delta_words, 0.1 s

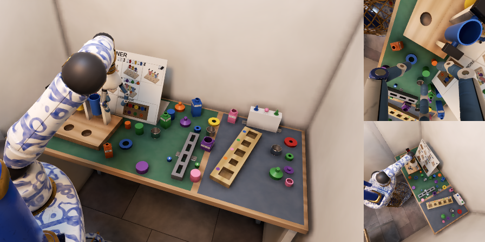R -243 656 846, 0 100 1, 33 -1 94, 59, tips 0 -38 146, 32 18 147, -33 18 147. Base. Camera 838, 3 66 75, 100 -5 0

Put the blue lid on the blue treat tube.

R right 29 down 37 near 34 tipaway 0 open 7t500498500i503502500m496502500 B500500500
